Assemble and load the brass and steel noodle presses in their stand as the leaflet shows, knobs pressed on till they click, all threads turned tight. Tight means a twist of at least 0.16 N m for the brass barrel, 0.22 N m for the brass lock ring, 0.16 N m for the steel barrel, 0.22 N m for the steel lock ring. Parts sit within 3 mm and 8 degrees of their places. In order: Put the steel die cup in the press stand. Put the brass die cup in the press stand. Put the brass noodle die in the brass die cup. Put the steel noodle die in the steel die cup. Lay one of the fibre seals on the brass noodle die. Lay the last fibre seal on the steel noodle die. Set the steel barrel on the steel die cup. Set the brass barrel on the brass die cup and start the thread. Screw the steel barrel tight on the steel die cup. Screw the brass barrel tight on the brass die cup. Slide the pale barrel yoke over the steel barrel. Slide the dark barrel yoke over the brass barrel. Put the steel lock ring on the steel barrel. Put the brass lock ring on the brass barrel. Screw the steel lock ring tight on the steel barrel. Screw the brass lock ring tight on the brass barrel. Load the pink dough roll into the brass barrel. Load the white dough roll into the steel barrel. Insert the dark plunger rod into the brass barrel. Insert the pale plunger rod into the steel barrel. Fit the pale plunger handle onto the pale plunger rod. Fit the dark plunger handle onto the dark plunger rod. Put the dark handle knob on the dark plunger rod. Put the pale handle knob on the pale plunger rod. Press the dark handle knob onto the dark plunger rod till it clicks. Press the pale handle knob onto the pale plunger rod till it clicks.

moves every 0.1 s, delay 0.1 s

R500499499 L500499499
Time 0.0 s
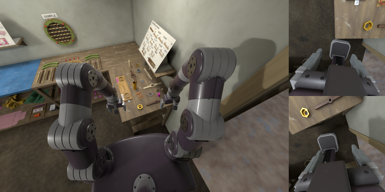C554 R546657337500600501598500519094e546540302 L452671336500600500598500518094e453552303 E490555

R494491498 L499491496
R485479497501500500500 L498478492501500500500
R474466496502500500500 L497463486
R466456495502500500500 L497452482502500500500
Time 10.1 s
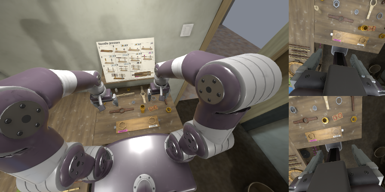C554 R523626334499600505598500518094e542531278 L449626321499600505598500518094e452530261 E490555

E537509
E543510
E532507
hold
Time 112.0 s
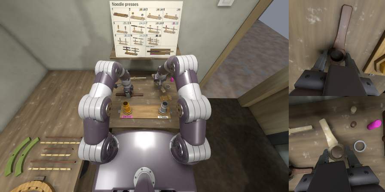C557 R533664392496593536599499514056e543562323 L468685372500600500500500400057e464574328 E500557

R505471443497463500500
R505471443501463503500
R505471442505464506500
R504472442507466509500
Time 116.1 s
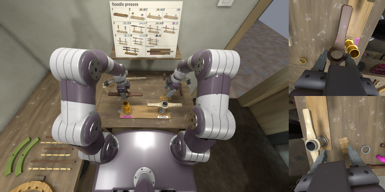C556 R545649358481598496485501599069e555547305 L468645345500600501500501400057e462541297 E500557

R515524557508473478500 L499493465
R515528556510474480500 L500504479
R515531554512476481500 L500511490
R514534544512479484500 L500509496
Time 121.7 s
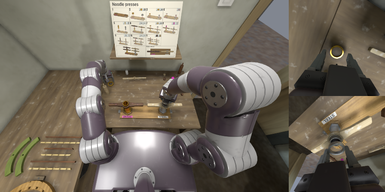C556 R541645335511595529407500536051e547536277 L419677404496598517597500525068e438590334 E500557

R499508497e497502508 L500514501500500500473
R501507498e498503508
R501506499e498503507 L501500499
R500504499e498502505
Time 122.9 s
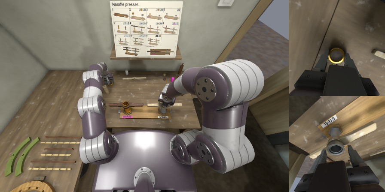C557 R540650333511595528406500535070e545538281 L419681404496598517597500525052e438593335 E500557

R499503497480488506500 L498484497
R498502497483485506500 L494475494499496499500
R498500496489483504500 L488462489498491499500
R499499496495487501500 L489451480498482500500
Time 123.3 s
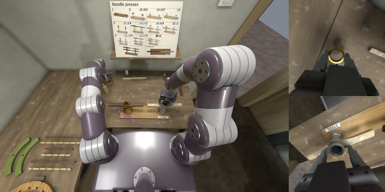C557 R540651332501600504402500518070e546536291 L418673402496599516596500528052e437587332 E500557

L494445472499474500500
L504446464499469500500
L516451458499465500500
L527461454499463500500
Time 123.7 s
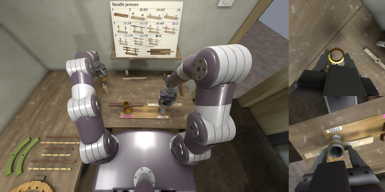C556 R539651332500600500400500507070e546537293 L415652392491599513581500559052e439567324 E500557

L535471451499461500500
L539482449499460500500
L542492450499461500500
L546500450499461500500
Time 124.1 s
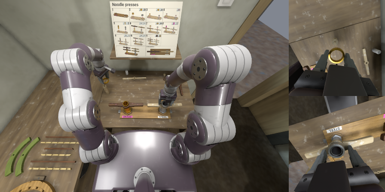C556 R539651332500600500400500507070e546537293 L429640373485599507537499593052e448549310 E500557

L548505451499461500500
L547503452499462500500
L546499452498465500500
L543494453498469500500
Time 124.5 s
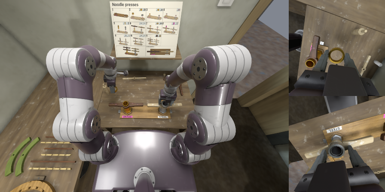C556 R539651332500600500400500507070e546537293 L449641353483599498481499598052e458542299 E500557

L540488456499473500500
L531494465499481499500
L522507474499489499500
L512516485
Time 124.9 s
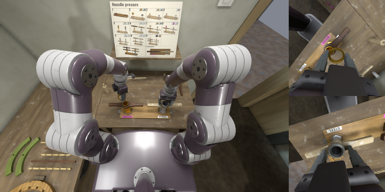C556 R539651332500600500400500507070e546537294 L465638336485598491445499584052e463538289 E500557

L505519493
L501513498
hold
hold
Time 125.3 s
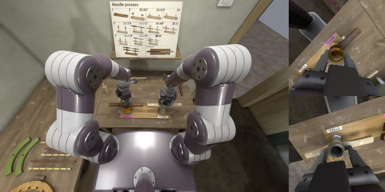C556 R539651332500600500400500507070e546537293 L468645332486598490442500582052e465540290 E500557

hold
hold
hold
hold
L501505498
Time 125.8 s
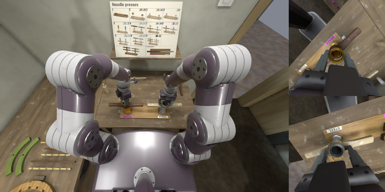C556 R539651332500600500400500507070e546537294 L468645332486598490442500582052e465540290 E500557

L502511498
L502511498
L501508499
L500506499
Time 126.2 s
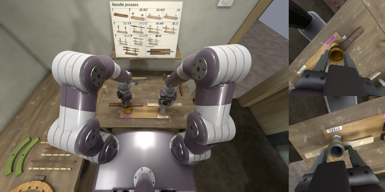C556 R539651332500600500400500507070e546537294 L469649332486598490442500582052e466541293 E500557

L499506499
hold
hold
R501499500 L500501499500500500518
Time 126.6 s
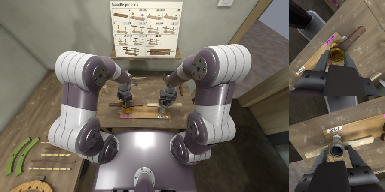C556 R539651332500600500400500507070e546537294 L469651332486598490442500582052e466542294 E500557

R501499500500500500478 L500501499501496499500
L502500500507480493500
R500499499500504500500 L503499501512463488500
R500499499500523500500 L501498500510462491500
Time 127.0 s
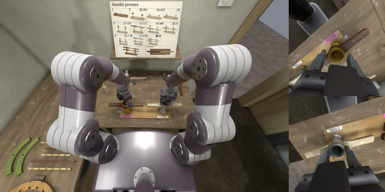C556 R540651332500600500400500508052e546537294 L469652332494600495427499569070e465542293 E500557

R500499499500544500500 L500498500504471497500
R500499499500554500493 L500499500500485499500
R499499499500556500504 L500500499500495500500
R499499499500556499500
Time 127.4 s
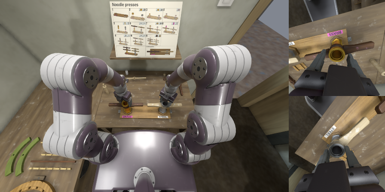C556 R540651332500600500425500566052e546537294 L469652333500600500408500539070e462540290 E500557

R499499499501556499500
R499499499501557500500 L500499499
R500500500500555500500
R500500500500556500500
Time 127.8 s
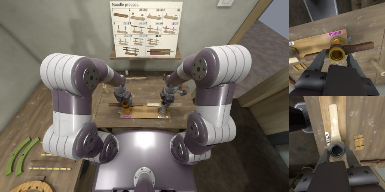C556 R540651332500600500498500600052e546537294 L469652333500600500408500539070e462540290 E500557

R499500500501556499500
R499500500501556499500
R500500500501556500500
R500500500501556500500
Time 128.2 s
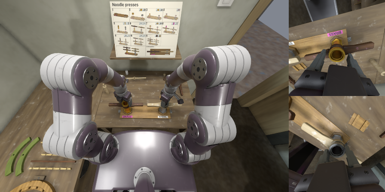C556 R540651332500600500573500568052e546537294 L470652333500600500408500539070e462540290 E500557

R500500500500556499500
R500500500500556499500
R500500500501556499500
R500500500501556499500
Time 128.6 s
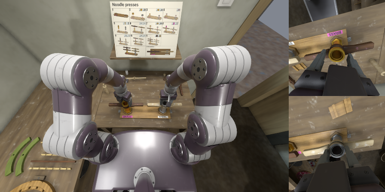C556 R540651332500600499600500502052e546537294 L470652333500600500408500539070e462540290 E500557

R501500500500556500500
R501500500500555500500
R500500500500556499500
R500500499501557499500
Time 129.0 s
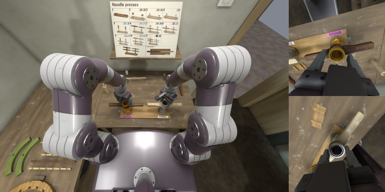C556 R540651332500600500561500421052e546538294 L470652333500600500408500539070e462540290 E500557

R500500499501557499500
R500500499500556500500
R500500500500556500500
R501500499501556499500
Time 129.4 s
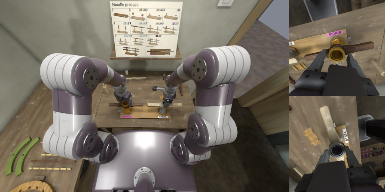C556 R540651332500600500481500402052e546538294 L470652333500600500408500539070e462540289 E500557

R501500499501555499500
R500499499500553500500
R500499499500548500500
R500499499500529500500
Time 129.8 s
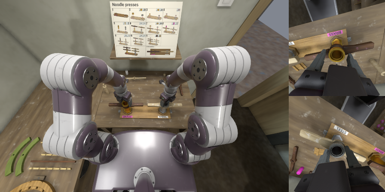C556 R540651332500600500416500445052e546538294 L470652332500600500408500539070e462540289 E500557

R500499499500511500500
hold
hold
R500499499500499500517
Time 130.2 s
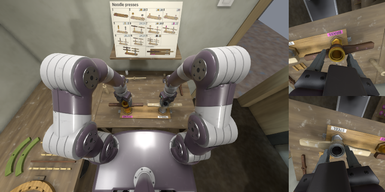C556 R540651332500600500408500461052e546538294 L470652332500600500408500539070e462540289 E500557

hold
hold
L499499499
R500499499500497500500 L499499499500500500478
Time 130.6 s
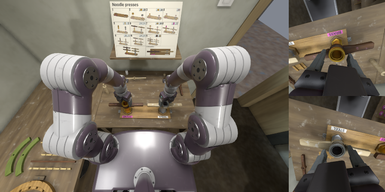C556 R540651332500600500408500460069e546538294 L469652333500600500408500539070e462540289 E500557

R500499499500477500500
R500500499500456500500 L500499499500504500500
R500500499500445501500e500498503 L500500499500523500500e500500499
R500499499500444501500 L500500499500544500500
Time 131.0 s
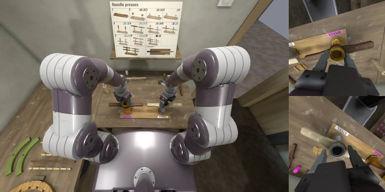C556 R540652332500600500433500426069e546538294 L469652332500600500410500544052e462540289 E500557

R500499499500443500500 L500500499500555500494
R500500499500444500500 L500500499500556500500
R500499500500444501500 L500500500500556499500
R500499500500444501500 L500500500500556499500
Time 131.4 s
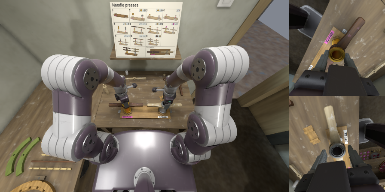C556 R540652332500600500511500401069e546538294 L469652332500600500469500595052e462541289 E500557

R500499499500444501500 L500500499500556500500
R500499499500444500500 L499500499500556500500
R500500499500444500500 L499500500500556500500
R499500499500444500500 L500500500500556500500
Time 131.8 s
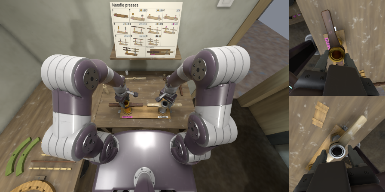C556 R540652332500600500581500441069e546538294 L469652332500600500549500587052e462541289 E500557

R500499499499444500500 L500500500500557500500
R500499500499444500500 L500500499501557500500
R500499500500444501500 L500500499501556500500
R500499499500444501500 L500500500500555500500
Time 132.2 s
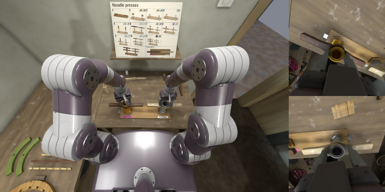C556 R540652332500600500598500521069e546538294 L469652332500600500598500521052e462541290 E500557

R500499499500444500500 L500500500500556500500
R500500499500444500500 L500500500500556500500
R500500499500443500500 L500500499500557500500
R500499500500444500500 L500500499500556500500
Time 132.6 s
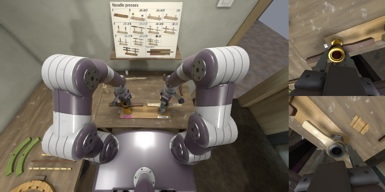C556 R540652332500600500550500587069e546538294 L469652333500600500581500442052e462541290 E500557

R500499500500444501500 L500500499500556500500
R500499499500444501500 L500500500500556500500
R500499499500445500500 L500500500500556499500
R500499499500445500500 L500500499500556499500
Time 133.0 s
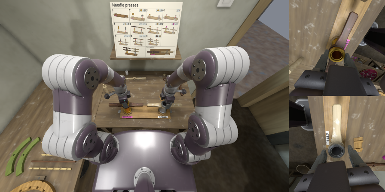C556 R540652332500600500469500595069e546538294 L469652333500600500511500401052e462541290 E500557

R500499500500444501500 L500500499501556500500
R500500500500444501500 L500500499501556500500
R500500499500447500500 L500500500500556500500
R500499499500452500500 L500500500500556500500
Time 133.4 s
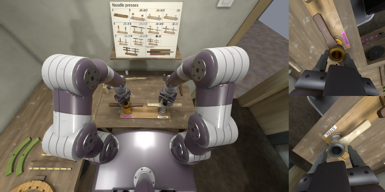C556 R540652332500600500409500541069e546538294 L469652332500600500433500426052e462541290 E500557

R500499499500471501500 L500500499501554500500
L500500499501550500500
R500500499500499500500 L500500499500531500500
hold
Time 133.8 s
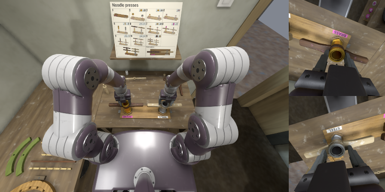C556 R540652332500600500400500507069e546538294 L469653332500600500400500491052e462541290 E500557

R500499499
L500499499500500500500
R500499499501500500478 L500499499500500500518
hold
